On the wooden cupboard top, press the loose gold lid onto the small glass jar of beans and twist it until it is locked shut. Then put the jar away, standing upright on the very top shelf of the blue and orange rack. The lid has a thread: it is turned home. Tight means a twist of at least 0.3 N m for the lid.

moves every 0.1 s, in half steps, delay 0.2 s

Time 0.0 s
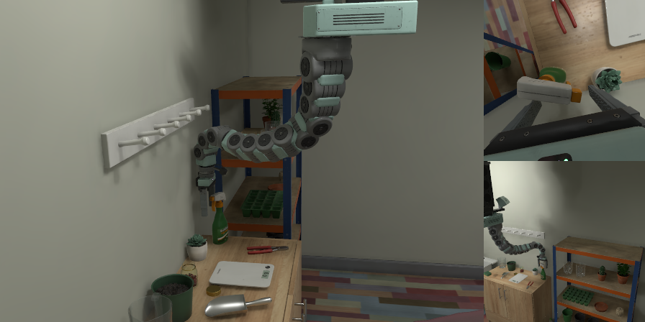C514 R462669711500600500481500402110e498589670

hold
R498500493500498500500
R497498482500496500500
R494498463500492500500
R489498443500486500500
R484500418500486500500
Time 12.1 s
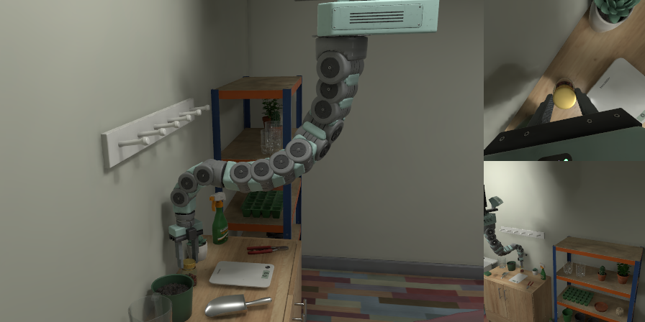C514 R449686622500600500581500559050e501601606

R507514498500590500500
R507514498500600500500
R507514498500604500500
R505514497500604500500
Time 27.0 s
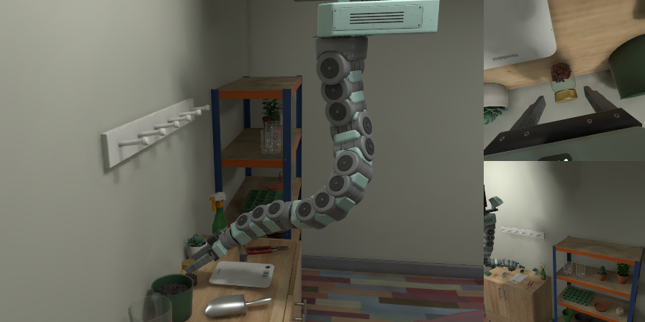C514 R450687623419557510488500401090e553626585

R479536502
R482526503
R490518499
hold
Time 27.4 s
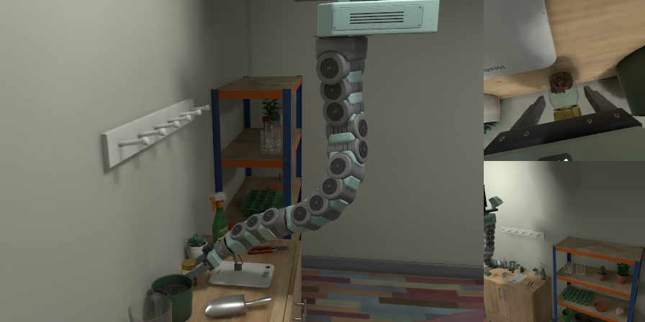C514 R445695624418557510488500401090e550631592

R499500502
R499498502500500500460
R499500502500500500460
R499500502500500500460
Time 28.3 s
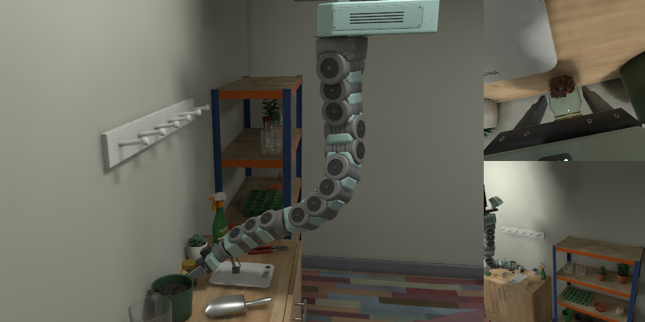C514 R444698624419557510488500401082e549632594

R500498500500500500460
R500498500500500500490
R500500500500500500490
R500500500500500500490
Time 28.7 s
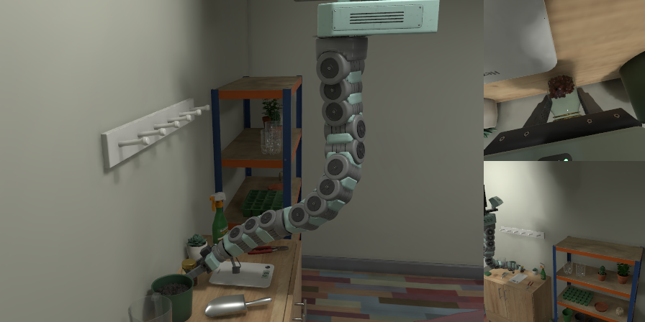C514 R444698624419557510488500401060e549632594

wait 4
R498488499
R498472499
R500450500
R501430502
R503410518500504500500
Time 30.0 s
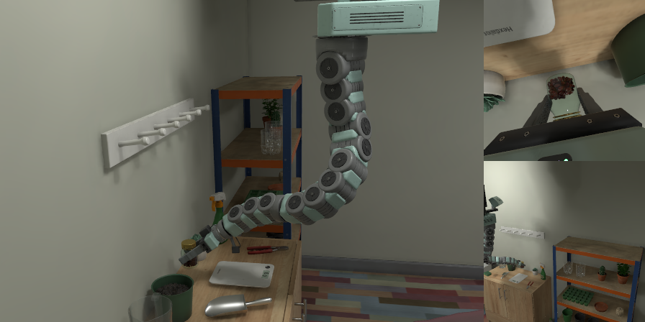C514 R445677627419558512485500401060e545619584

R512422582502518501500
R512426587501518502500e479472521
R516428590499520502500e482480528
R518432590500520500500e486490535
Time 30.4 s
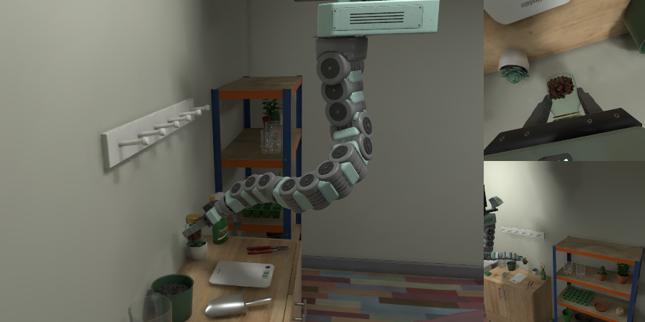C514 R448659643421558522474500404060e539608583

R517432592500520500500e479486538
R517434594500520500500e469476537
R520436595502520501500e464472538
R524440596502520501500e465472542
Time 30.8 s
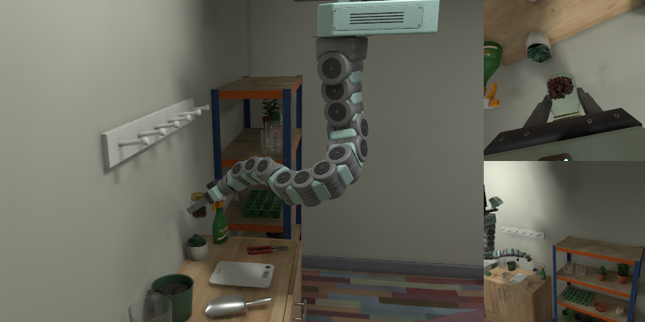C514 R452645663425558532460500408060e535605591

R524440596500520500500e463472548
R524442596500520500500e464474552
R529446596500520500500e466474555
R532444599502520501500e468474560
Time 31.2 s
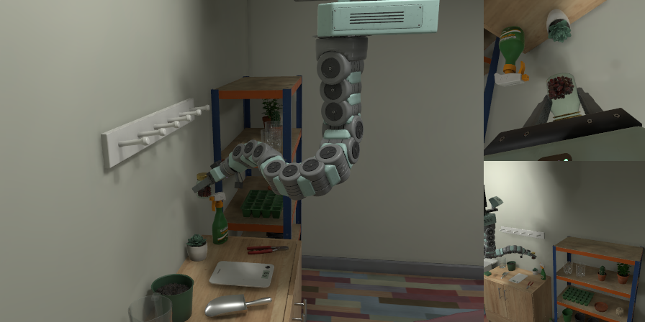C514 R456633681430558542448500414060e527599600

R535448595500520500500e472476563
R539450595500520500500e475476564
R543448596502518501500e481476567
R548450593502518501500e479466565
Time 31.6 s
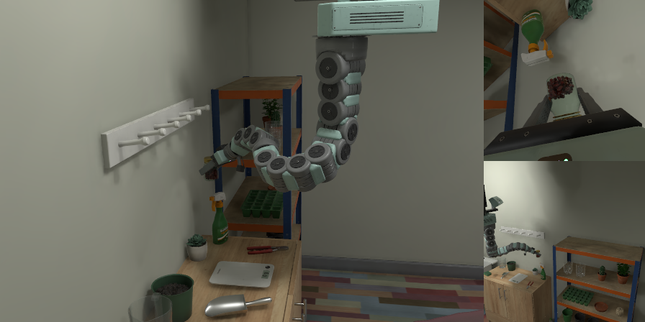C514 R463621701437558552436500423060e520593613

R551450592500518500500e483464568
R551452590500518500500e488468571
R554452588500518500500
R552448588500518500500
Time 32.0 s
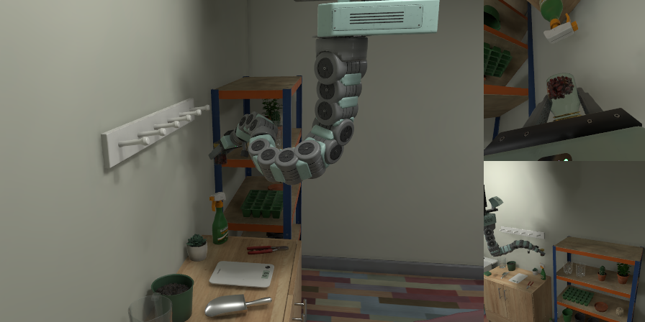C514 R472611722445557560426500432060e516587627

R552446586500518500500
R551440583500516500500
R550436581500514500500
R546432580502514501500
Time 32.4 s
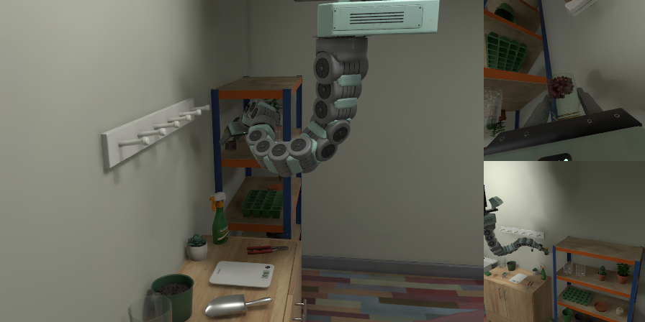C514 R485599743454558568417500444060e516581644

R540426576502512501500e509450576
R534420568500510500500e510442574
R527410564500508500500
R518406559500506500500
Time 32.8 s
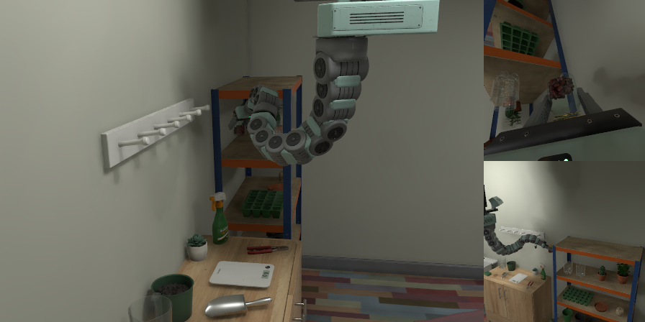C514 R495585760462557572412500453060e518572661

R514402554499506502500
R505400549
R501398548502502501500
R499396548502502501500
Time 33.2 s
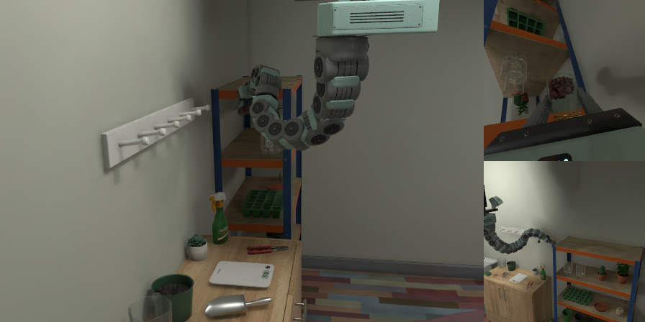C514 R499567772466558574409500458060e521558677

R495398546
R503404555502502501500
R515412565502504501500
R530432577499506502500
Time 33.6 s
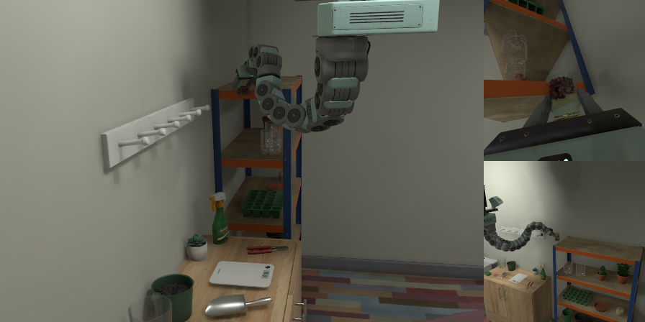C514 R499543783468558575408500460060e528541691

R546454586499510502500
R555478591501510502500
R557496591501510502500
R553506582501510502500
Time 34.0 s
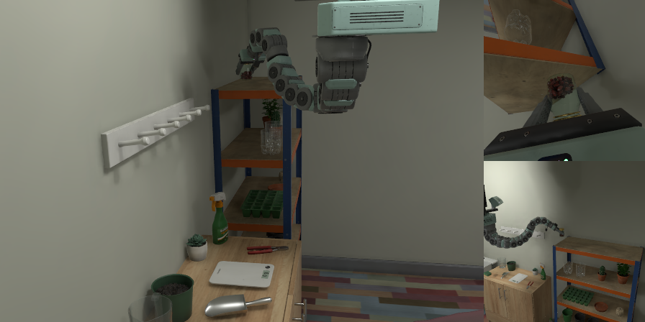C514 R504530797472558576406501465060e542524707

R545512569502508501500
R530508548
R517508528502502501500
R505504512
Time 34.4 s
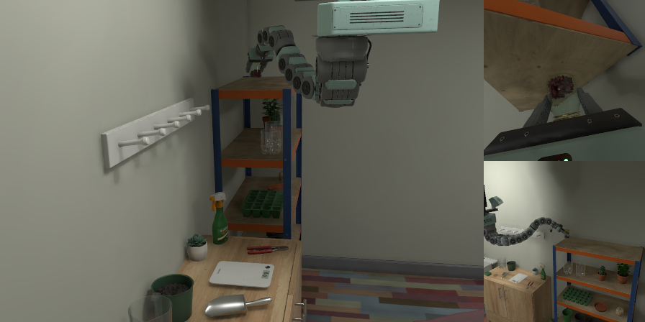C514 R516529816477558578404500473060e552516717

hold
hold
hold
hold
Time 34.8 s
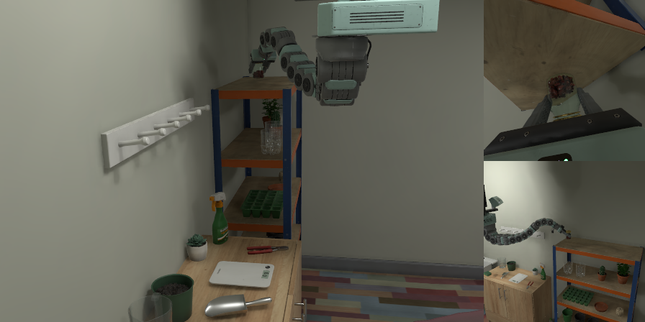C514 R520530821479557579403500474060e554516718

R500508500
R500520500
R500534500
R500542500
R500534500
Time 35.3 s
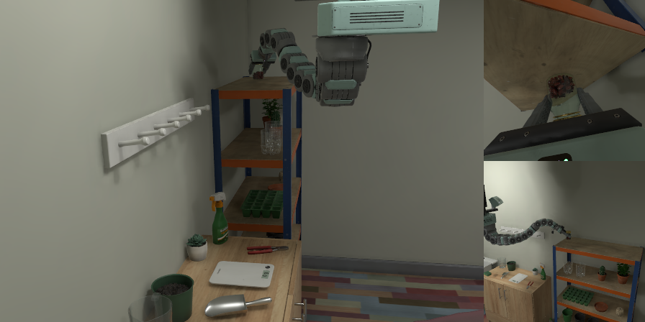C514 R520531821479557579403500474060e553518718

R500520500
R500516500
R500516500
R499512502
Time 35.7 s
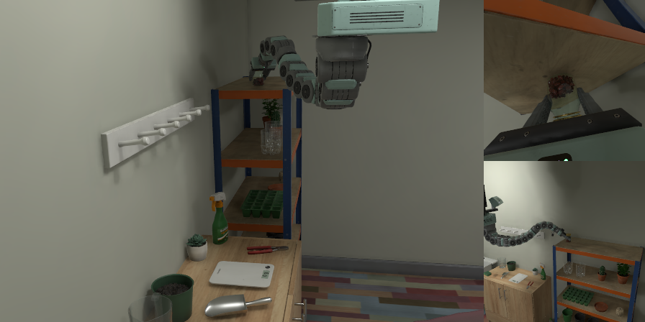C514 R520539821479557579403500474060e553525718

R499510502
hold
hold
R500504500500502500510
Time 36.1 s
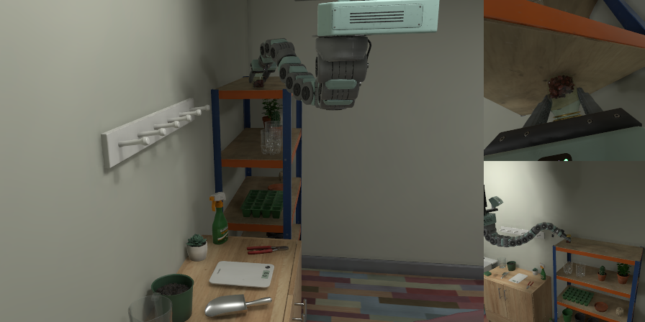C514 R520541821478557579403500474060e552527718

R500502500500502500513
hold
hold
hold
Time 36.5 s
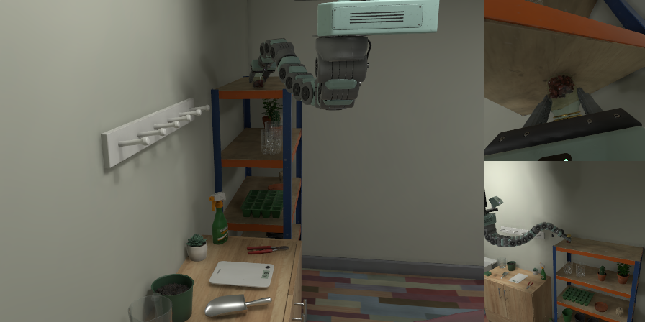C514 R520541821479557579403500475060e552527718

R501496498500500500517
R502490494
R502480486502500501500
R505462474506500502500
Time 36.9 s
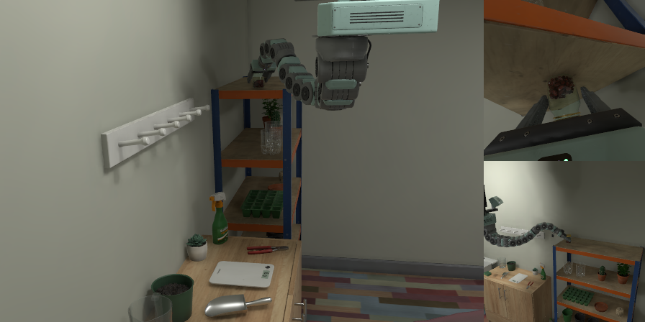C514 R520541821479557579403500475081e552527718

R511442462508500502500
R514422452512500501500
R514416446512500501500
R513420448512500503500
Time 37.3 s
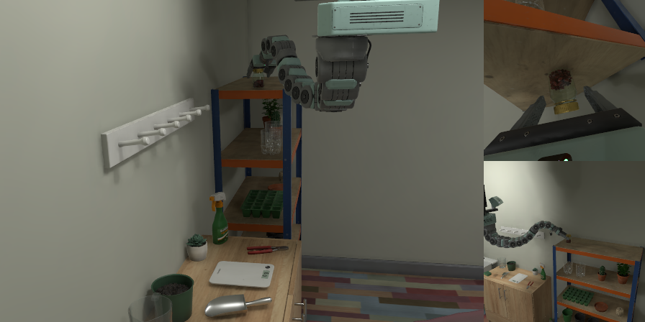C514 R521534816478554581403500475090e551528715

R515428456510500503500
R509450469506500502500
R505468483504500501500
R502486492
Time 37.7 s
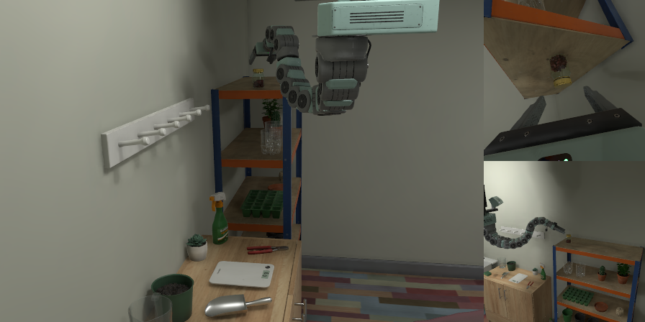C514 R524517805477546585403500474090e548527709

hold
hold
hold
hold
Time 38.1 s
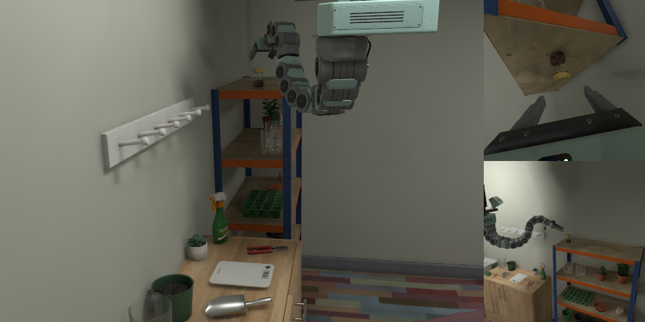C514 R525513802477545586403500474090e548525708

hold
hold
hold
hold
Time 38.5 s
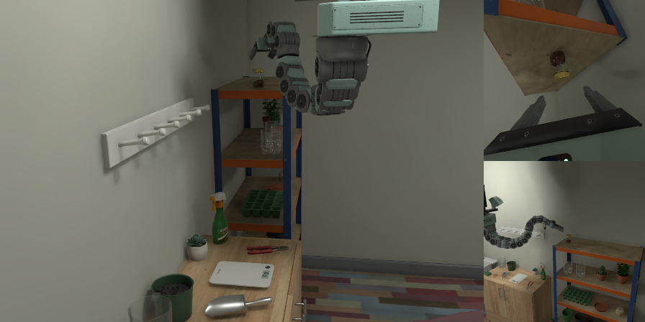C514 R525513802477545586403500474090e548525709

hold
hold
hold
hold
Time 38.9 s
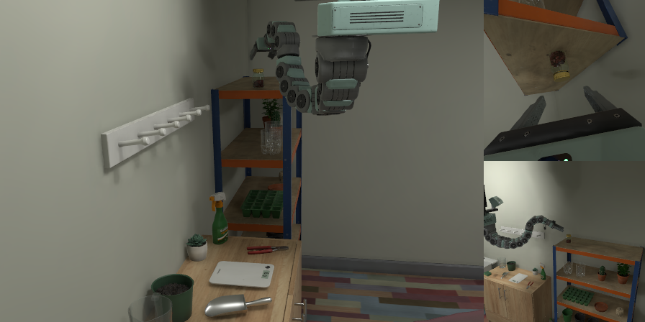C514 R525513802477545586403500474090e548525709

done
